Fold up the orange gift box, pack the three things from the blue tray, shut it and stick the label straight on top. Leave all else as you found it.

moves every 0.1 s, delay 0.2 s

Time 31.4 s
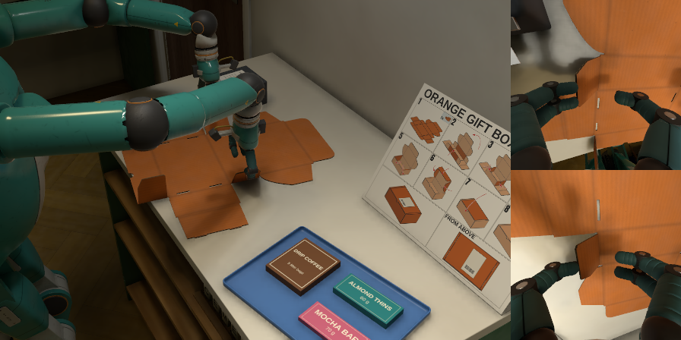C537 R494722546494598519469480593046t500469628i512532630m488532630e452650478 L472722610506598482532481407046t500533630i512470629m488470629e397662639

R507513480t500500503 L493511521500501500500m500501502
R507525479502500501500 L493523524498501499500
R505533486505500501500t500499500 L495534516494500498500i500498500m500498500
R499530499505500502500t500498498 L498532501494500499500
R495514513503500501500 L504514486497500499500m500498500
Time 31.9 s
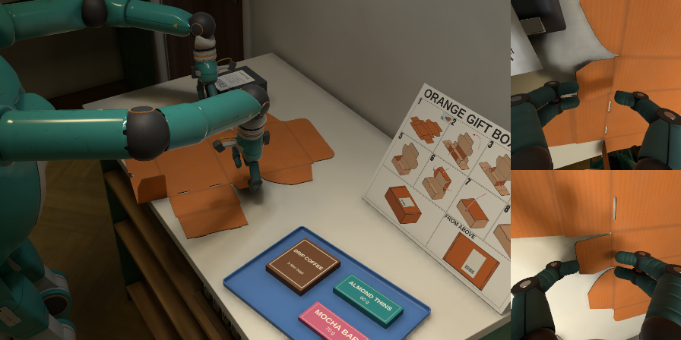C537 R497730540493598521469478593046t500469631i512532630m488532630e452657473 L470729618507598479531478407046t500533630i512471631m488471631e392668643

R493491521501498499500t500498499e500493511 L509491480500498500500
R491476520500495499500e501484510 L508476480500495501500i500499500
R489473523501491498500e500484512 L510473477499491502500
R486481529501489498500e500490516 L512480471499489503500
R485493534501488497500e499498522 L515493466499488503500m500500499
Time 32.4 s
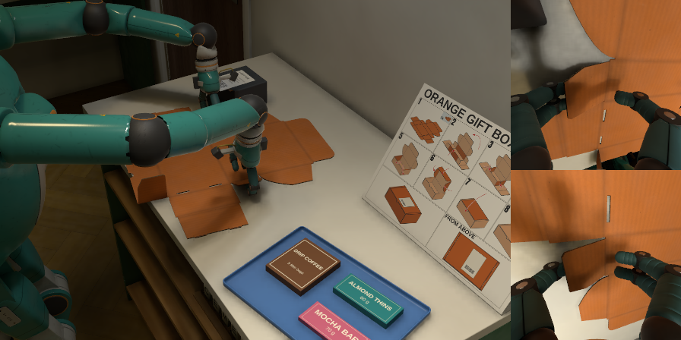C537 R494728547492597524464474590049t500466630i512532630m488532630e452655477 L473729610508597476536474410048t500533630i512468631m488468631e396666639

R484508534501487497500e498507525 L515508465499486504500
R486519529502487497500t500501500e497512523 L514518470499487503500
R488530522501488497500 L510531478499488503500
R493526512500492498500 L506527488499492502500m500502500
R498511505t500501500
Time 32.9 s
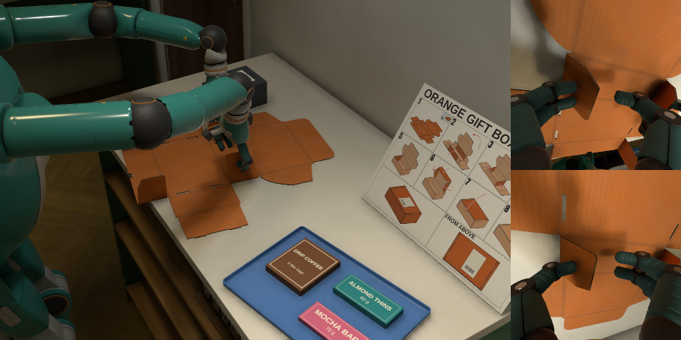C537 R486730564492597525443475578049t500466630i512532630m488532630e451658490 L480730593508597476557476422048t500533630i512468631m488467630e405668625

R500489500 L501489499
R501469498500501501500 L499468502501502499500
R505454491498505500500 L496452509503505499500i500500501
R506454484495509500500e501468490 L490453516505509499500
R501469472494511501500e501473480 L478469521505511500500
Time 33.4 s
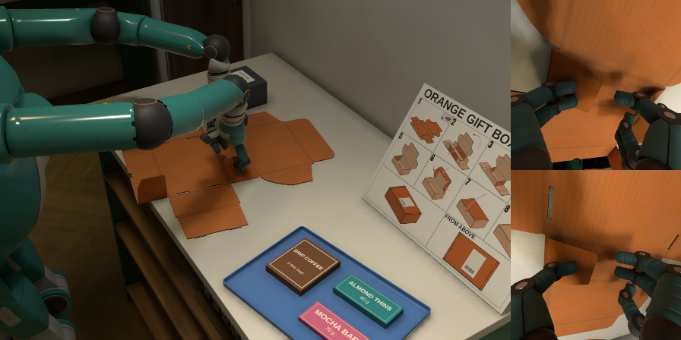C537 R485725565492597524440476576048t500467629i512532630m488532630e451653488 L481725592508597477560477423048t500533630i512468631m488468630e404663627

R495484460495511502500e501480464 L466485526504511500500
R491495453496510501500e500485456 L460496529504510500500
R489499452496509501500 L458500530504509500500
R489505452496507501500 L459505530503507501500
R491512452497506501500 L462512531502506501500
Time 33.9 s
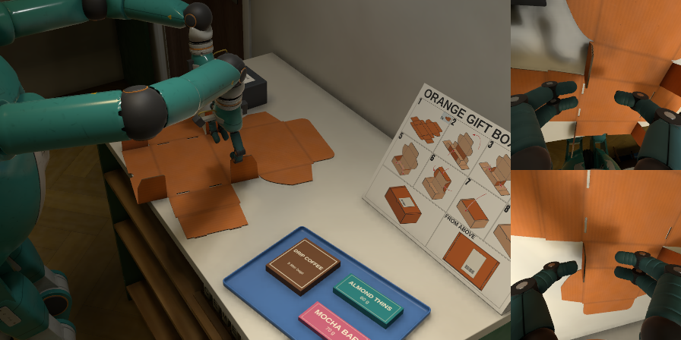C537 R484714546495599516456483588048t500467629i512532630m488532630e451642469 L465714606506599485544484412048t500533630i512468631m488469630e391657646

R492517452497505500500 L463517532502506501500
R493517454497505500500e490498465 L464516532502505501500
R493518458497504500500e490499470 L467517530502504501500
R495519465498503501500e492503476 L472519526502503500500
R498522473499502501500e495507483 L480523520501502500500
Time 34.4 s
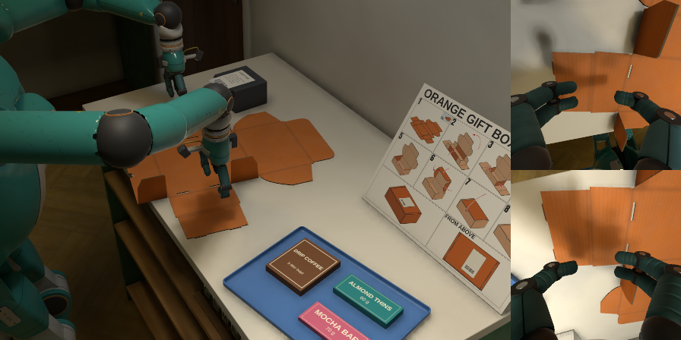C537 R479721520497599511466488593048t500467629i512532630m488532630e446641449 L444720623504599489534488407048t500533630i512468631m488469630e373657660

R501523482e497509491 L489524514
R501517491 L496517509
R501507497 L499507503
hold
hold
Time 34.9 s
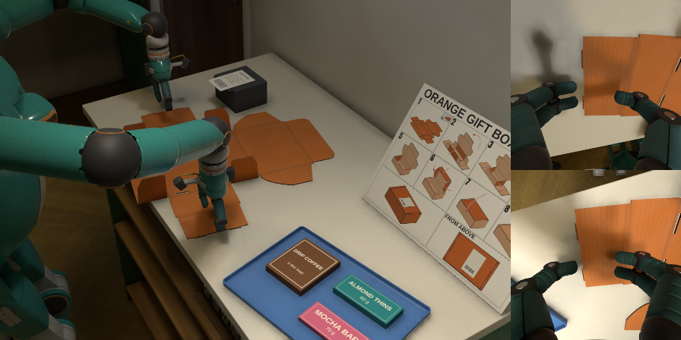C537 R478731509497599510468489594048t500467629i512532630m488532630e445645444 L437731631504599490532489406048t500533630i512468631m488469630e366660663

R500509499 L500509500
R500518499 L500519500
R500520500 L500520499
R500514501 L501514499
R500508500 L500508500
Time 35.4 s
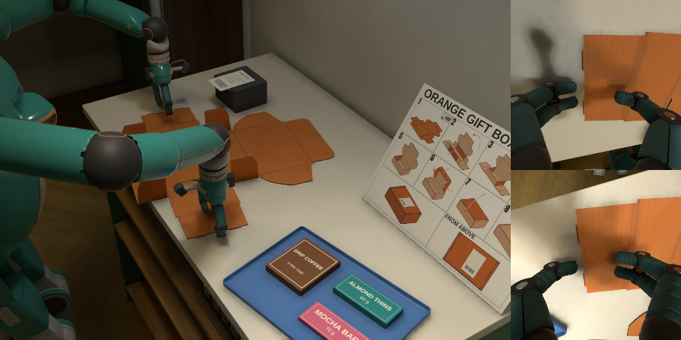C537 R478736509496599510468489594048t500467629i512532630m488532630e445648445 L437736631503599490532489406048t500533630i512468631m488469630e367663662

Rt500499501 Lm500499501
Li500499501
Rt500498502
Rt500498503 L500504498m500498502
R498503504 L501503496i500498502
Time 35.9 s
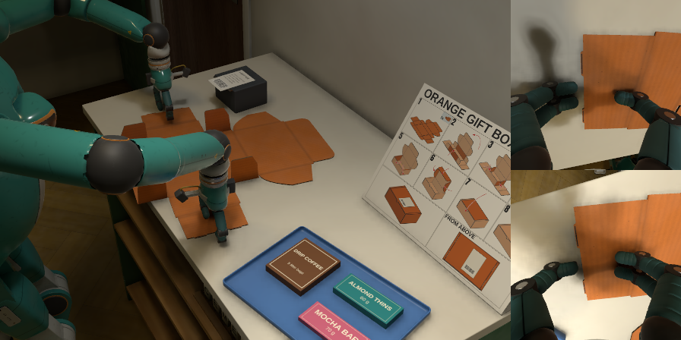C537 R479738509497600509468490594047t500468628i512532630m488532630e446648445 L437738631504599491532490406047t500533630i512469629m488469629e367664662

R497502507t500497503 L502502493m500497502
R496502509t500498503 L502502490m500498502
R496501510 L502501490i500499502m500499502
R497498507 L502498493
R498495504503500501500t500502502 L501494496498500500500m500500502
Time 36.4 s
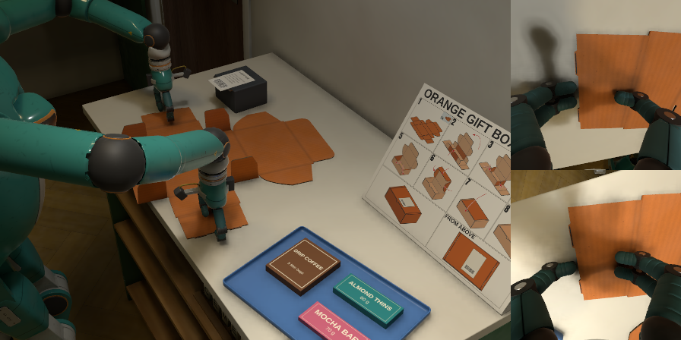C537 R478737511497600509469491594050t500465629i512532630m488532630e446648447 L438737628504600491532490406049t500533630i512467630m488467630e369664661

R499489503504500501500t500504501 L501489497497501499500i500502500m500502501
R498483504504500501500t500505500 L502483497496501499500i500503500
R498479506504500501500t500506499 L502479494496500499500i500504499m500504499
R497478509504500502500e498489498 L503478492496500498500i500505499e499488502
R496478512504499502500t500507498 L504479488496500498500i500506498m500506498
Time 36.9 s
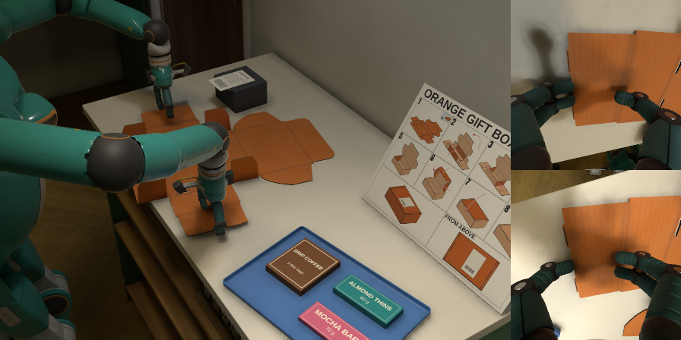C537 R477732512496599513469486594053t500462632i512532630m488532630e445646444 L438732627504599487532486406052t500533630i512464633m488464633e368661662

R495480515504499502500t500508497 L505481485495500499500i500507498m500507498
R494483518504500501500t500509497 L506484483495500499500i500508497m500507498
R494487518504500501500t500509497 L506487482496501499500m500507498
R495494513 L504494487497501499500i500507498m500507498
Rt500506500
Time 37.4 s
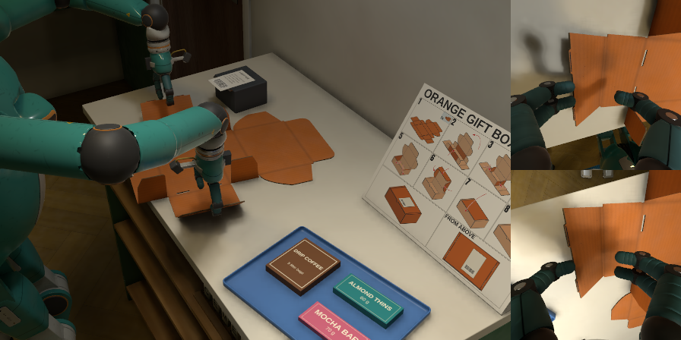C537 R475721518494598519469480593050t500465630i512532630m488532630e445642445 L440721621507598481532480407049t500533630i512467631m488466631e369657662

R499501503
Rt500502502 Lm500502501
Rt500500502 Li500501501
Rt500499502 Li500500502m500500502
Rt500498502 Li500499502
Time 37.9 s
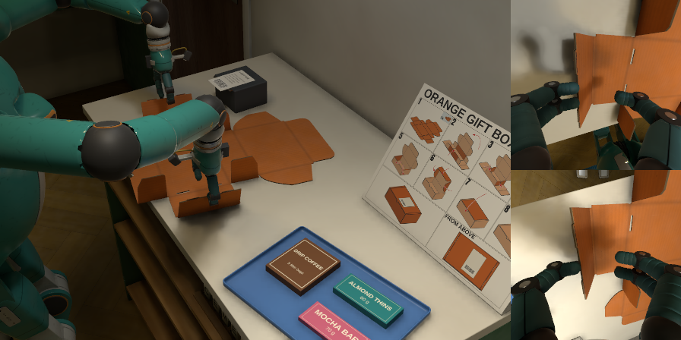C537 R475720520494598520469479593044t500471629i512532630m488532630e445642445 L441720619507598479531478408045t500533630i512471629m488471629e369657662

Rt500498502 Li500499502m500499502
Rt500498502 Li500499502
Li500498502m500499502
Rt500499502
Li500499501
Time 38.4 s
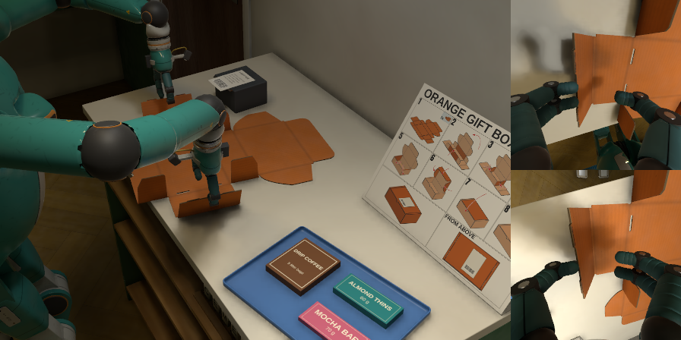C537 R475720520494598520469479593047t500468630i512532630m488532630e445642445 L441719619507598479531478408047t500533630i512470630m488469630e369657662

hold
hold
R502505494 L498504506
R506507482501500501500 L495507518
R508514477502500501500 L493513523499500500500m500502500
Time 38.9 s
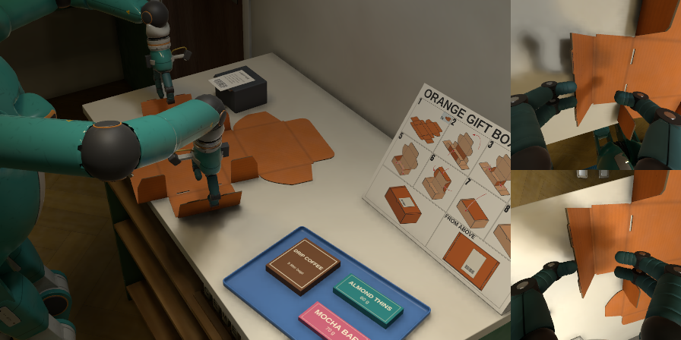C537 R475720520494598520469479593049t500466631i512532630m488532630e445642444 L441720620507598480531478407049t500533630i512468631m488467631e368657662

R507522481t500500499 L493519520498500499500i500500499m500500499
R505531485502500501500t500500498e498513494 L494527515
R504534489503500501500e500514497 L496532512498500500500
R499525501 L500526502498500500500
R493511518 L504515488
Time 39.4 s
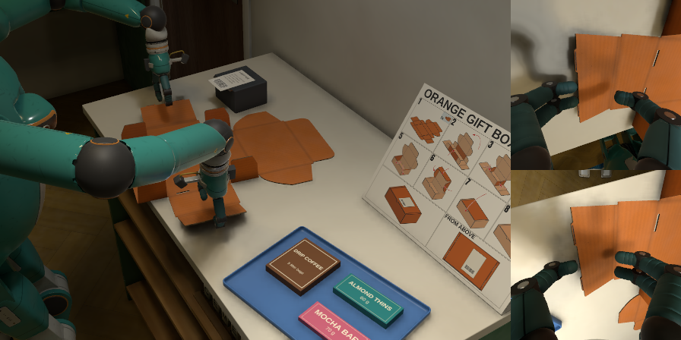C537 R478731510492597523469475592048t500467630i512532630m488532630e443648439 L437730630508597477531476408048t500533630i512468631m488468631e363662664

R493487523 L506495482
R494468518 L505480482
R494458517 L506468483
R492459521e501480509 L506463481
R491464527e503482515 L507464477
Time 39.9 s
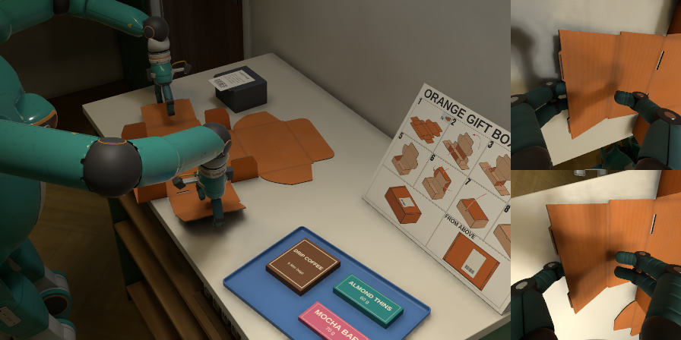C537 R476726518492597524469474592048t500467630i512532630m488532630e444645443 L440729623508597476531474408048t500533630i512468630m488468631e366661663

R489469533e505485520 L509467474
R488476537e508489525 L511473468i500501500
R487482541e508492529 L512477464
R486489543e508495533 L513483462
R485494544e507497535 L514487460500500499500
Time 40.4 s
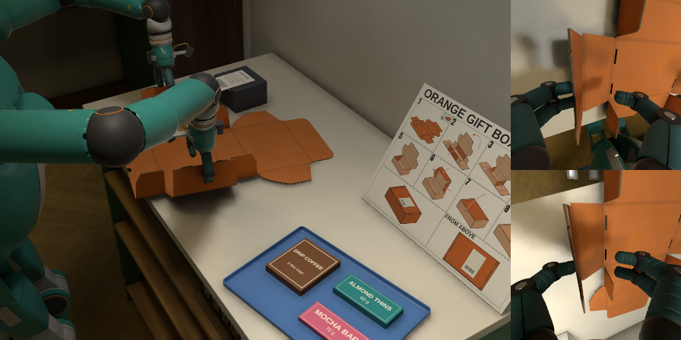C537 R470709535492597524469474592049t500466630i512532630m488532630e448637455 L444711609508597476531474408049t500533630i512467631m488467631e376655658

R494501517e503501514 L509496470i500502500
R507502479e496501480 L504499487
R515502456e492501464 L497501509
R515503453e490502464 L490502531
R513492463499500500500 L487499542
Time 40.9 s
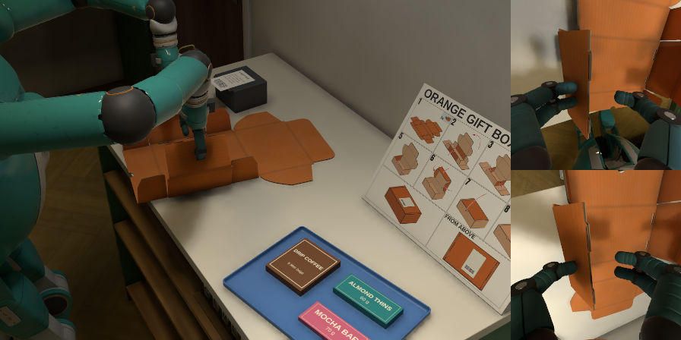C537 R468707541492597524470474592049t500467629i512532630m488532630e448637456 L449707595508597476531475408048t500533630i512468630m488468631e383654653

R508480476496500499500 L488495539501500501500
R497481497493500498500 L495488528503500502500
R484491518492500497500 L506480516505500502500i500499500
R476503532491499497500 L522485505506500502500i500499500
R473509538492500498500e510493544 L537495497507500502500
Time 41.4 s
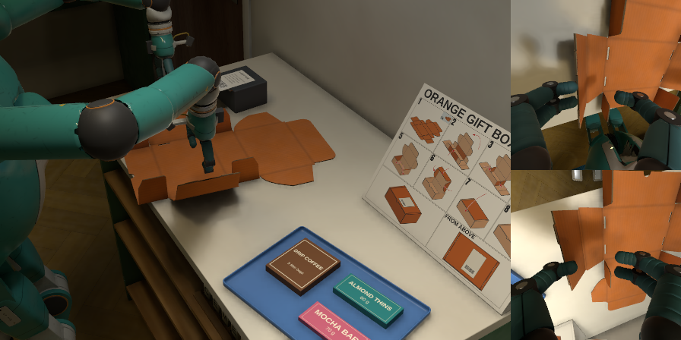C537 R470701529494598518469481593048t500467630i512532630m488532630e445632452 L444703613507597478531477408048t500533630i512469631m488468631e375650658

R477518537493500498500 L546503493507500502500
R485526533495500498500 L547506492506500502500
R490531531496500499500 L541510491506500501500
R491534531497500499500 L532518490507500501500
R491534531497500499500 L520528490507500501500
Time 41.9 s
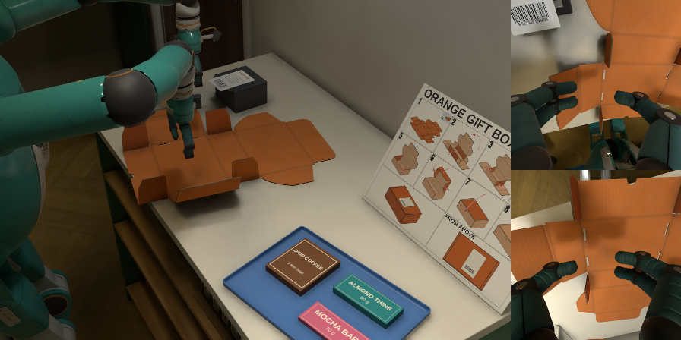C537 R459710548498600505468495595048t500467630i512532630m488532630e450635476 L465702611503599489532489406048t500533630i512468631m488468631e396651641

R492534530497500499500e498517540 L511535489507500501500
R494524521498500499500e497511529 L504528492505500501500
R497509509e499505511 L501512496
hold
hold
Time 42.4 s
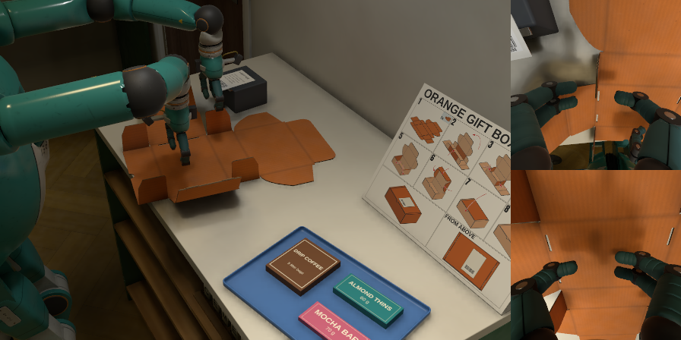C537 R455726562500600499468500595048t500467630i512532630m488532630e450642492 L473716606500600500532500405048t500533630i512468631m488468631e403656631

hold
hold
R501510499 L500505500t500496500i500505500m500505500
R501520498 L500509500
R501524497 L500511500i500505500m500505500
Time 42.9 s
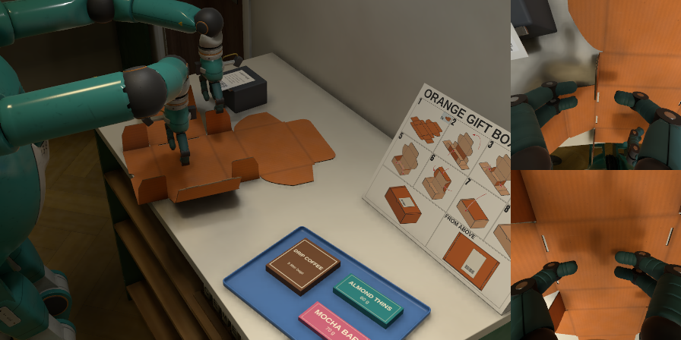C537 R455726562500600500468500595048t500467630i512532630m488532630e450643492 L473716606500600500532500405048t500533630i512468631m488468631e403656631

R502523498 L501510500t500494500i500505500m500505500
R501520499 L500510499i500505500m500505500
R500515499 L500511499i500505500m500505500
R500508500 L500509499t500497500i500505500m500505500
Rm500500501 L500507499i500505500m500505500
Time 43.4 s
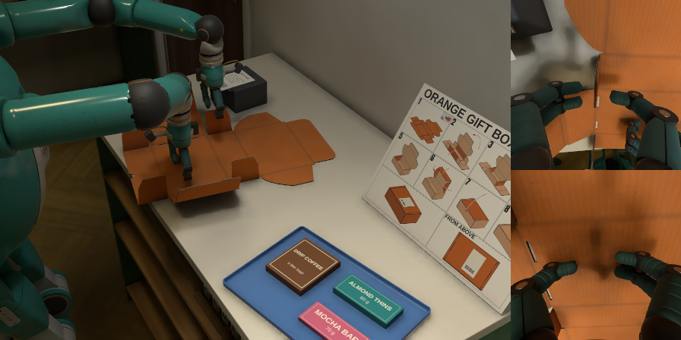C537 R456737561500600500468500595048t500467629i512532630m488532630e450650493 L473722606500600500532500405032t500526630i512476631m488476631e403659631

Ri500500501 L501505499t500497500i500505500m500505500
L501504500t500497500i500505500m500505500
L501504500t500496500i500505500m500505500
Rt500501502i500500502m500500502 L501503500t500496500i500505500m500505500
L501502500t500496500i500505500m500505500
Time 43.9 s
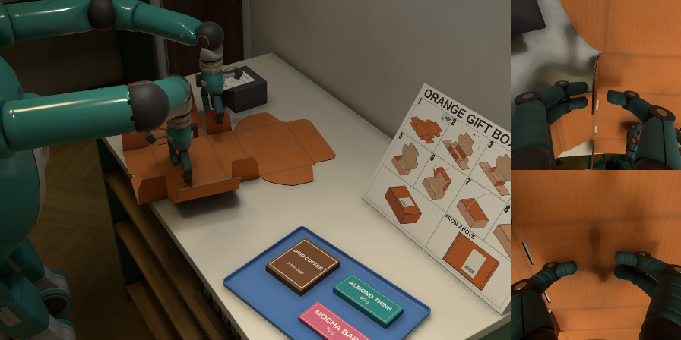C537 R456738561500600500468500595048t500466629i512532630m488532630e450650493 L473725606500600500532500405021t500522630i512483631m488483631e403661630

Rm500501502 Lt500496499i500505500m500505500
Ri500501502m500501502 Lt500495499i500505500m500505500
Lt500495500i500505500m500505500
Rm500501502 Lt500496500i500505500m500505500
Lt500496500i500505500m500505500
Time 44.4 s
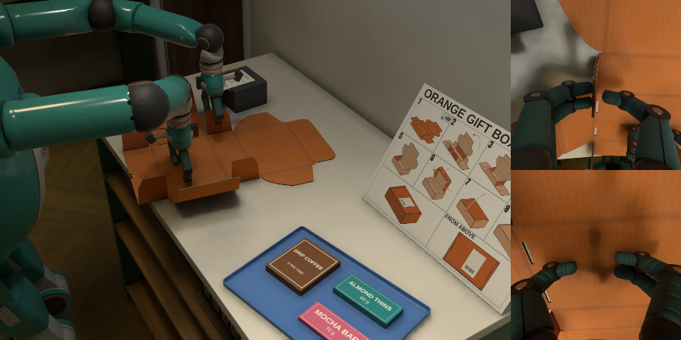C537 R456737561500600500468500595048t500466629i512532630m488532630e450650493 L473726606500600500532500405008t500515629i512490631m488490631e403661630

Lt500495500
Rt500501502 Lt500500499i500500499m500501499
Lt500497498i500503498m500503498
Rm500502502 Lt500494495i500506496m500506496
Ri500502502 Lt500492494i500507495m500507495
Li500506496m500506496
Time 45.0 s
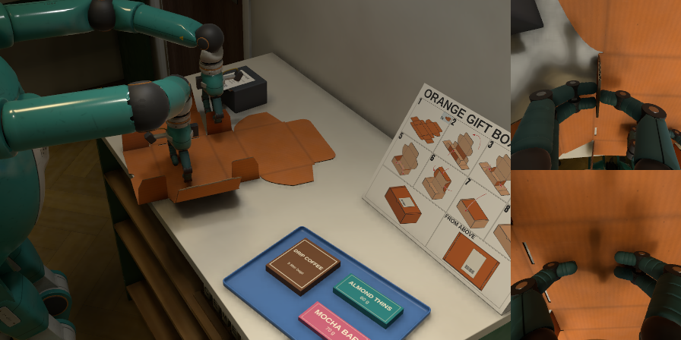C537 R456737561500600500468500595048t500467630i512532631m488532630e451650493 L473726606500600500532500405000t500511629i512495630m488495630e403661630

Lt500492495i500507496m500507496
Rt500501501 L502498501i500507497
hold
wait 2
Ri500502501 L497497498503500493500
L492495496505501485500
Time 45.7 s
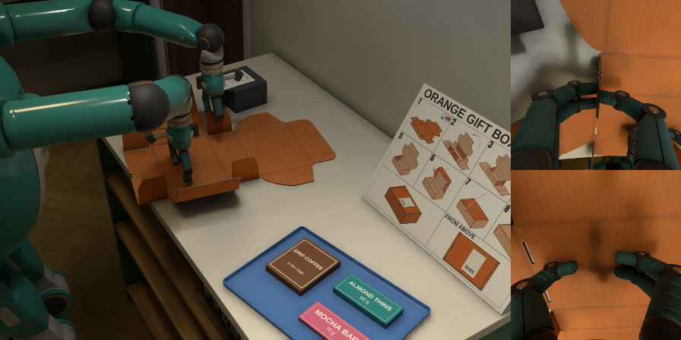C537 R456737561500600500469500595048t500467630i512532631m488532631e451650492 L473726606500600500532500405000t500511629i512496630m488496630e403661630

Rt500500502 L487494495505501483500
Rm500502502 L485495494504500485500e481491525
L484497492503500487500e484493519
Rt500500502 L483499491502501489500e485496516
Rt500500502 L482502491501501492500
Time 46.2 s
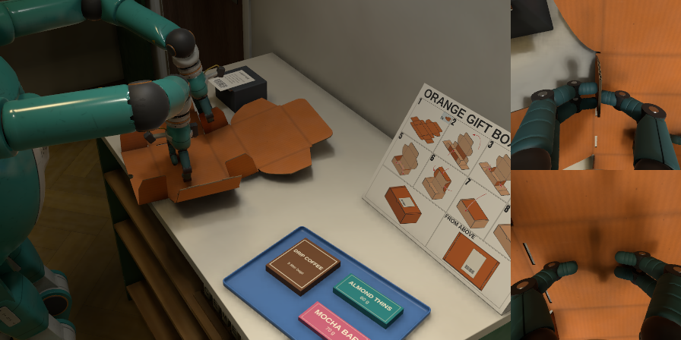C537 R456737561500600500468500595048t500468630i512532631m488532631e451650493 L468724604527596510532501405000t500511630i512495631m488496631e394658643

R502507498 L482504491501501495500
Ri500501501 L482507491t500490493i500509494
L483512491
L483517492
L484521494i500509496m500505497
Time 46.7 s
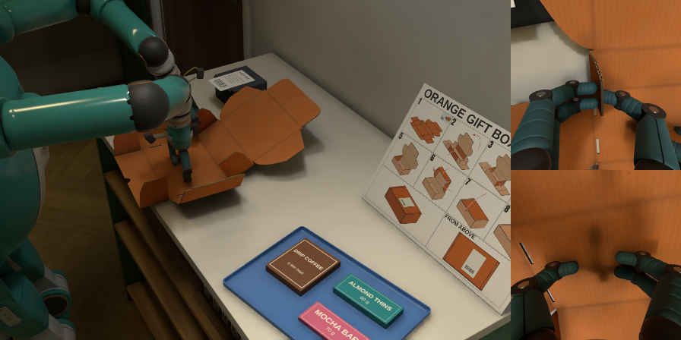C537 R456737561500600500468500595046t500469630i512533631m488532631e450650492 L460725601537592513532500405000t500512630i512493630m488496630e389658648

L487523495m500506497
Rt500498502 L491524497
L495523498
Ri500500501 L498520500
Rm500503502 L501515501
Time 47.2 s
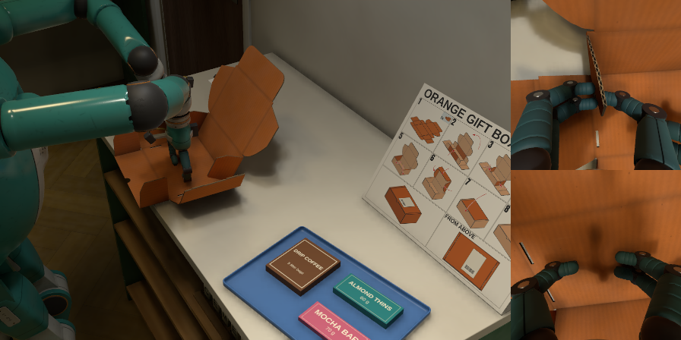C537 R456737561500600500468500595046t500469630i512532631m488532631e450650493 L454730599537592512532500405001t500511627i512491630m488496630e388661649

hold
hold
Rt500498502 L504505503498499508500t500494498i500509498m500505498
L505500505495496515500t500498499i500503499m500502499
L508497507493495520500t500501500i500499500m500499500
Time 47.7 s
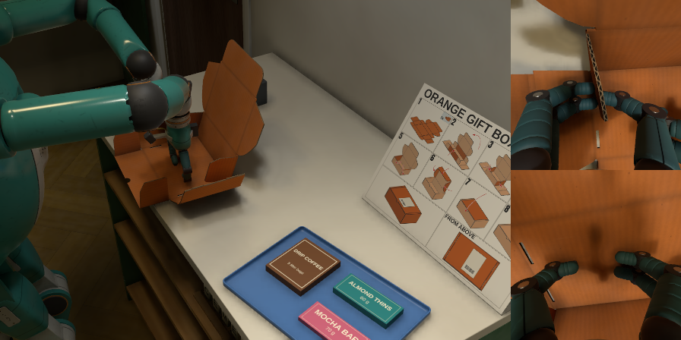C537 R456737561500600500469500595046t500468630i512532631m488532631e450650493 L453732599533594511533500406000t500511628i512491630m488496630e388661648

Rt500497502 L509497508492495523500t500503500i500497500m500498500
L509497508491496525500t500504500i500495500m500497500
L509496507491497524500t500505500i500494500m500496500
Rm500504502 L509497505493498518500t500505501i500493500m500489500
L508499503495499512500
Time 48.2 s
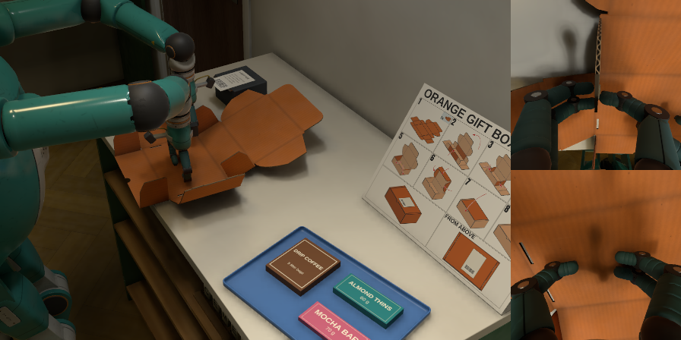C537 R456737561500600500468500595047t500468630i512532631m488531631e451650493 L457729602492600497540500409008t500515627i512488630m488492630e397661640

L506499503497500507500t500502502m500492501
L504497502499500503500i500498500
L503495502t500501501
Rt500497502 L503493502500500501500
L503494502
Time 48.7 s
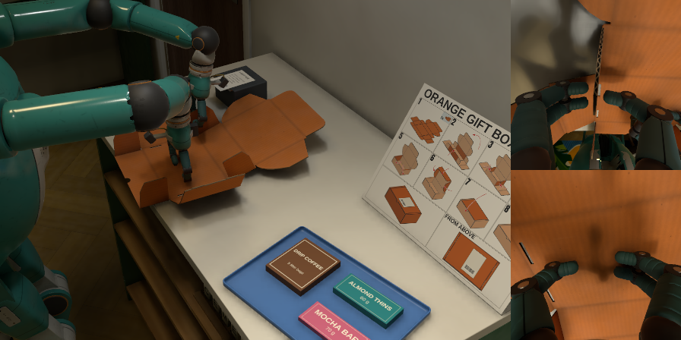C537 R456737561500600500468500595047t500468630i512532631m488532631e450650493 L459726603481598491541500409019t500519629i512482630m488482631e401661634

L503496502
hold
Rt500496502m500505502
hold
L501501500
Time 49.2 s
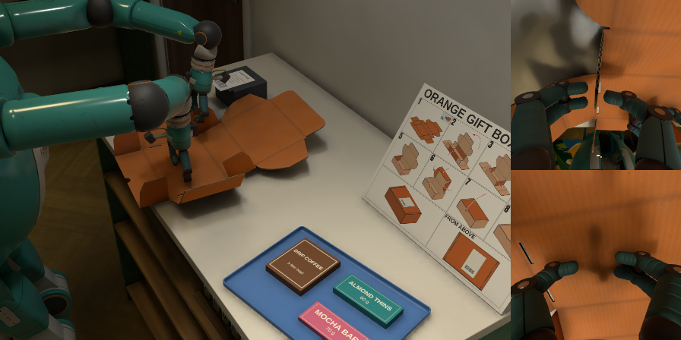C537 R456737561500600500468500595047t500468630i512532631m488532631e450650493 L460724604480598491541500409020t500519630i512482630m488482631e402660633

hold
hold
L500502500
Rm500505501
hold
Rm500505501
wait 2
L504501501498500503500t500494500i500505500m500505500
L506501501497500506500
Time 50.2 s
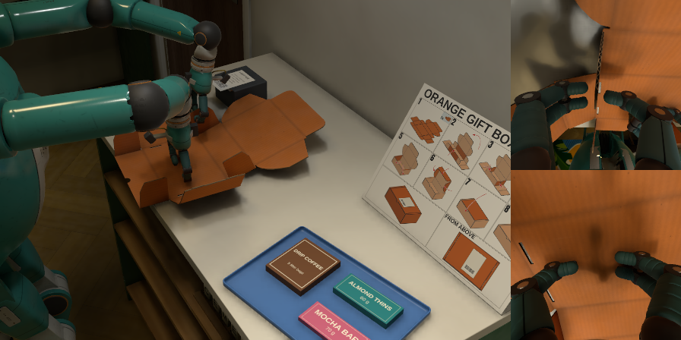C537 R456737561500600500468500595048t500468630i512532631m488534630e450650493 L460724604480598491541500409020t500519630i512482630m488482631e402660633

Rm500502502 L507501501498500507500i500505500m500505500
L507500501498500506500t500497500i500505500m500505500
Lt500497500i500505500m500505500
Rm500501502 L501501500499500501500t500497500i500505500m500505500
Lt500496500i500505500m500505500
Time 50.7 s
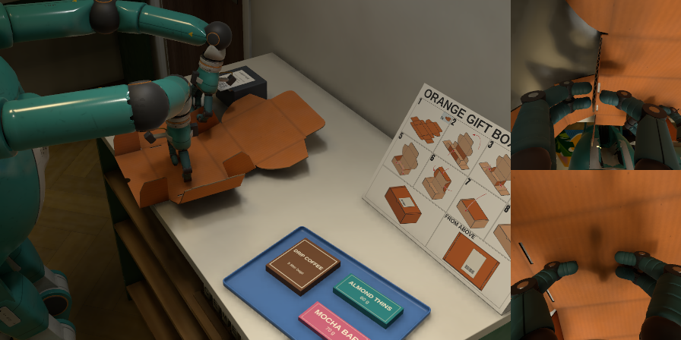C537 R456737561500600500468500595048t500468630i512532631m488534630e450650493 L462724604471595487541500409007t500513630i512488631m488488631e406661624

Lt500496500i500505500m500505500
Rm500501502 Lt500500499i500500499m500501500
L501501500t500498497i500502498m500502498
L501501500501500499500t500494495i500504497m500505496
Rm500500502 L498500498503500494500t500492494i500506496m500506495
